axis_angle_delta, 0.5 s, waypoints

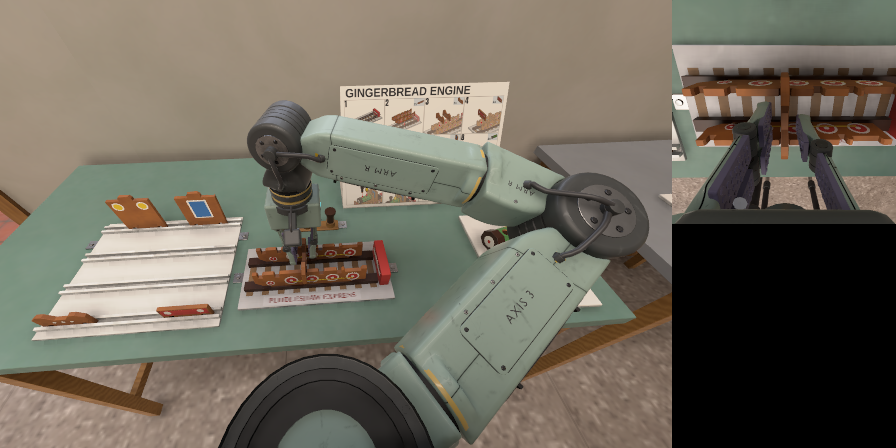R 546 34 82, 0 -1 -100, -1 -100 1, 24. Base. Head -5 48. Camera 235 -7 500, 67 -6 -74, -8 -100 0

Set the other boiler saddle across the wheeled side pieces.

position: -1.5 8.2 2.4; rotation: 0.00 -0.01 -1.00 13.7; gripper: 6.8
base: 0.0 0.0 0.0
head: 0.5 0.0
